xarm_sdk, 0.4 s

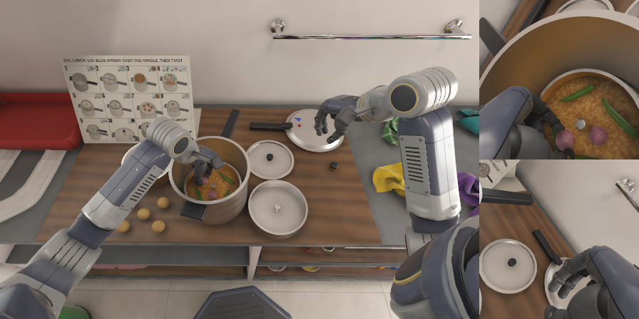R 457 -284 254, 0 0 -100, 97 26 0, 15, tips 15 31 125, 24 62 125, 6 62 126, -10 41 66, -21 39 60. L 468 41 101, -23 17 -96, -77 57 28, 11, tips 15 -29 124, 15 -64 125, 7 -44 64, -10 -42 58, -21 -41 52. Base. Head -9 54. Camera 106 -12 693, 57 -9 -82, -15 -99 0
right.set_servo_cartesian([457.4, -284.2, 254.4, -179.9, 0.0, 104.8])
right.set_gripper_position(137)
right.move_thumb(14.8, 31.3, 124.7)
right.move_index(23.6, 61.6, 125.3)
right.move_middle(5.7, 62.0, 125.6)
right.move_ring(-9.9, 40.6, 65.9)
right.move_little(-21.0, 39.0, 59.6)
left.set_servo_cartesian([467.6, 41.3, 101.4, 163.7, 0.0, -126.7])
left.set_gripper_position(95)
left.move_thumb(15.2, -28.6, 124.2)
left.move_index(15.2, -64.1, 125.4)
left.move_middle(6.7, -44.4, 64.2)
left.move_ring(-9.8, -41.8, 57.7)
left.move_little(-21.3, -41.3, 52.3)
base.move(0.0, 0.0, 0.0)
head.move(-8.5, 54.5)

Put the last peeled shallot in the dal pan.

right.set_servo_cartesian([457.6, -284.2, 254.3, -179.9, 0.1, 104.8])
right.set_gripper_position(136)
right.move_thumb(14.9, 31.1, 124.7)
right.move_middle(5.7, 61.3, 125.6)
right.move_ring(-10.0, 40.6, 65.1)
right.move_little(-21.5, 39.3, 59.3)
left.set_servo_cartesian([467.7, 41.7, 70.4, 164.1, 0.0, -126.6])
left.set_gripper_position(0)
left.move_thumb(15.7, -32.6, 123.8)
left.move_index(15.7, -60.1, 124.9)
left.move_middle(6.6, -44.5, 64.1)
left.move_ring(-10.0, -41.2, 58.2)
left.move_little(-21.0, -41.3, 52.2)
head.move(-8.3, 54.5)
